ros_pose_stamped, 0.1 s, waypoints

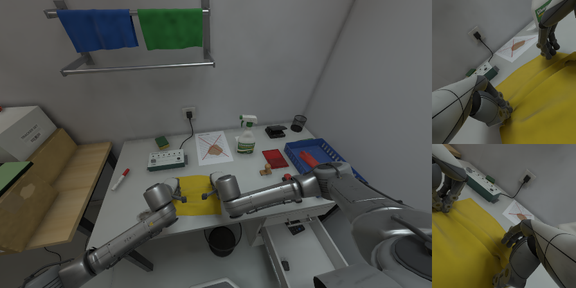R 541 -98 759, 3 0 -100, 100 4 3, 66, tips 12 9 134, 25 91 135, 6 92 136, -11 92 132. L 557 91 748, 3 -1 -100, -99 17 -3, 0, tips 18 -47 134, 27 -52 135, 6 -54 136, -11 -52 131. Base. Head -11 43. Camera 136 -17 1455, 72 -15 -68, -20 -98 0
right_pose: {position: {x: 0.5415, y: -0.0977, z: 0.7589}, orientation: {x: 0.692, y: 0.722, z: 0.010, w: 0.011}}
right_gripper: {position: 0.0658}
right_thumb: {thumb_x: 0.0119, thumb_y: 0.0095, thumb_z: 0.1337}
right_index: {index_x: 0.0252, index_y: 0.0913, index_z: 0.1350}
right_middle: {middle_x: 0.0062, middle_y: 0.0916, middle_z: 0.1357}
right_ring: {ring_x: -0.0114, ring_y: 0.0925, ring_z: 0.1316}
left_pose: {position: {x: 0.5568, y: 0.0909, z: 0.7481}, orientation: {x: -0.645, y: 0.764, z: -0.013, w: 0.009}}
left_gripper: {position: 0.0000}
left_thumb: {thumb_x: 0.0180, thumb_y: -0.0471, thumb_z: 0.1338}
left_index: {index_x: 0.0265, index_y: -0.0520, index_z: 0.1351}
left_middle: {middle_x: 0.0058, middle_y: -0.0537, middle_z: 0.1356}
left_ring: {ring_x: -0.0111, ring_y: -0.0518, ring_z: 0.1309}
base: {forward: 0.0000, left: 0.0000, turn_left: 0.000}
head: {pan: -0.200, tilt: 0.749}

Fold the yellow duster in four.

right_pose: {position: {x: 0.5416, y: -0.0977, z: 0.7517}, orientation: {x: 0.692, y: 0.722, z: 0.005, w: 0.009}}
right_thumb: {thumb_x: 0.0118, thumb_y: 0.0098, thumb_z: 0.1337}
right_index: {index_x: 0.0253, index_y: 0.0913, index_z: 0.1349}
right_middle: {middle_x: 0.0063, middle_y: 0.0918, middle_z: 0.1362}
right_ring: {ring_x: -0.0114, ring_y: 0.0927, ring_z: 0.1316}
left_pose: {position: {x: 0.5566, y: 0.0911, z: 0.7475}, orientation: {x: -0.645, y: 0.764, z: -0.012, w: 0.009}}
left_thumb: {thumb_x: 0.0210, thumb_y: -0.0744, thumb_z: 0.1208}
left_index: {index_x: 0.0199, index_y: -0.0355, index_z: 0.1265}
left_middle: {middle_x: 0.0057, middle_y: -0.0435, middle_z: 0.1305}
left_ring: {ring_x: -0.0111, ring_y: -0.0517, ring_z: 0.1309}
base: {forward: 0.0001, left: 0.0000, turn_left: 0.001}
head: {pan: -0.210, tilt: 0.746}
